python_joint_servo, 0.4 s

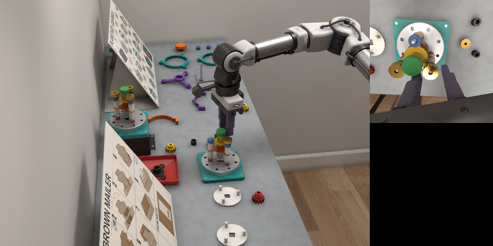R joints 85 103 -87 105 -77 89 5, 653 -255 923, 0 0 -100, 26 -97 0, 34. Torso joints 581. Base. Camera 900 930 1740, -9 -83 -55, -99 12 -3
arm.servo_j([1.489, 1.793, -1.520, 1.835, -1.341, 1.561, 0.087])
arm.gripper.move(0.034)
torso.move(0.581)
base.move(0.000, 0.000, 0.000)

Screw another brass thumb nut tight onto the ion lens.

arm.servo_j([1.479, 1.736, -1.480, 1.821, -1.387, 1.620, -0.791])
arm.gripper.move(0.028)
